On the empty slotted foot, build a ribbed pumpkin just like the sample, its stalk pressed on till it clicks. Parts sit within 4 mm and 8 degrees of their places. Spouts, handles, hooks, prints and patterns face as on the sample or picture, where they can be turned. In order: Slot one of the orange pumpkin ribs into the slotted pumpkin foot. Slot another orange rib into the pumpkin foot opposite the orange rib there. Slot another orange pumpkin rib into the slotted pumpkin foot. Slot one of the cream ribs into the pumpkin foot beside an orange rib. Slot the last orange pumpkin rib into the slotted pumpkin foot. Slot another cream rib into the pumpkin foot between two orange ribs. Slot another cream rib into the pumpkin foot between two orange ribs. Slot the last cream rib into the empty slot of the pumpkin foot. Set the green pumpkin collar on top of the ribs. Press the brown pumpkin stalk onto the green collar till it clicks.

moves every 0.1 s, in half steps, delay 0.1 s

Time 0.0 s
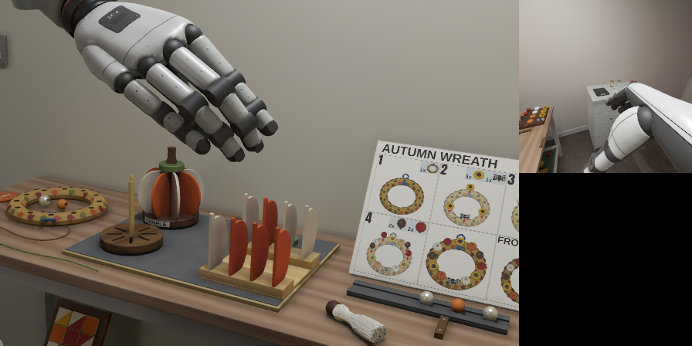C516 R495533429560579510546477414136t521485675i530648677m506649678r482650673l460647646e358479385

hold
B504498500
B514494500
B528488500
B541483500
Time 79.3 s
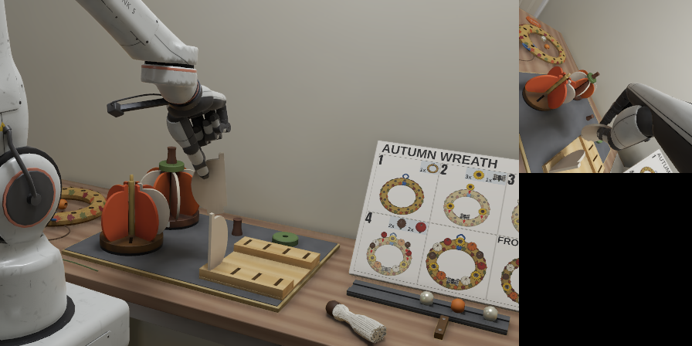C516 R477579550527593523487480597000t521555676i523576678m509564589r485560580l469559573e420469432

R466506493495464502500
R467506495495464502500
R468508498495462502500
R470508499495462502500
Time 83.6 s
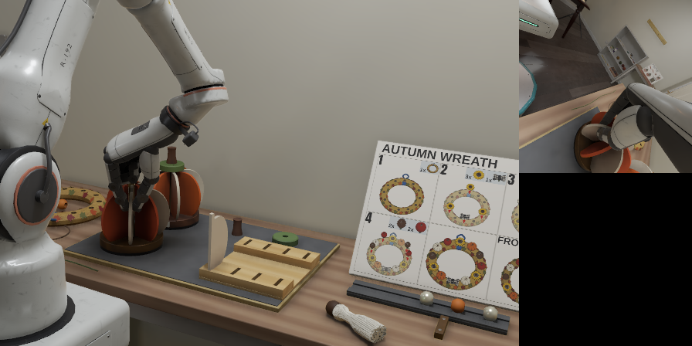C516 R440604563493598520400494494000t521555676i523576678m509564589r486561580l469559572e444481481

Rt500499500i500501500
Rt500499500i500501500
R501498498t500498500i500502500
Rt500498500
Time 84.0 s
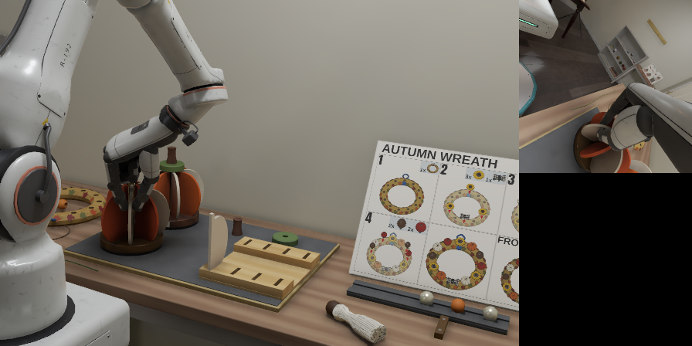C516 R440604563493598520400494494000t521553677i523578679m509564589r486561580l469559572e444481481

Rt500494499i499507499m500499502r500499502l500499502
R500496496m500501505r500498506l500500504
R500482494t500497500m500498509r500498505l500498504
R504466491m500499505r500498509l501497508
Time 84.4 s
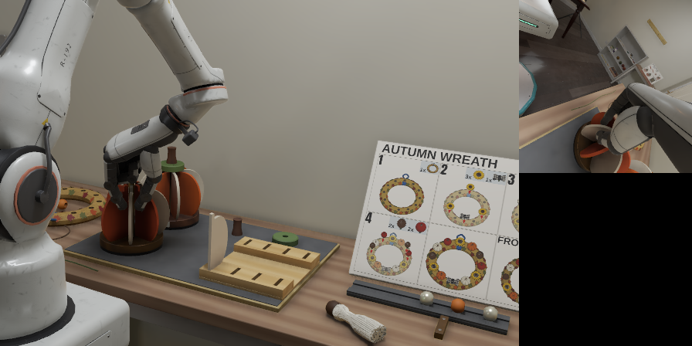C516 R440603563493598520400494494006t521547676i523584678m509564593r486559583l468559575e444481481

R513458490495504502500m500498509l501498506
R524458488490508504500m500500508r500499507l501500504
R539458488480512507500r500500503l501500502
R549456490473516508500r500500503l501500502
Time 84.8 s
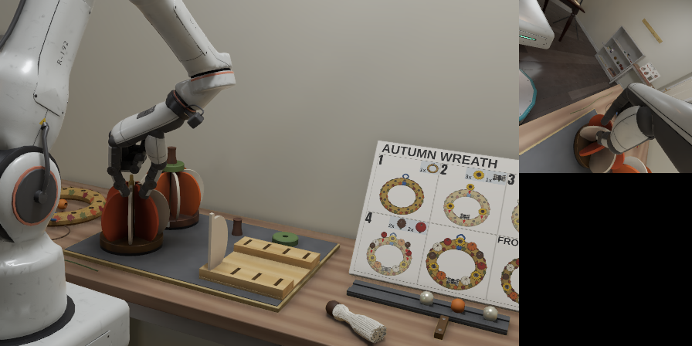C516 R444594561492599515400492498005t521547677i522586678m509562603r486557592l469556582e443479478

R551468492473514508500
R541482495477510508500l500499502
R536490497481508505500m500500501
R536490497481508505500
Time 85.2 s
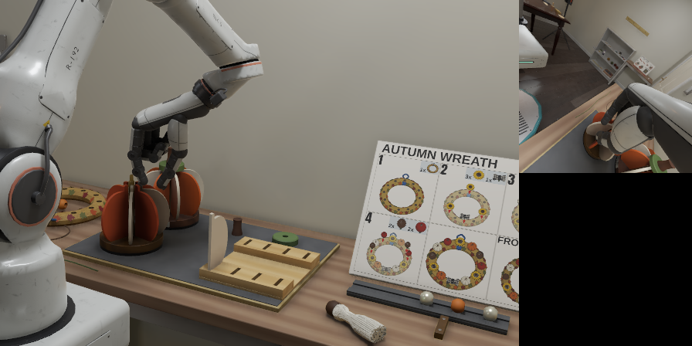C516 R453588559487599497401487510005t521547677i522586678m509562605r486557594l469556584e449483481

R538494496481510505500l501500500
R540500497481510505500
R540502497481510503500
R540502497481510503500
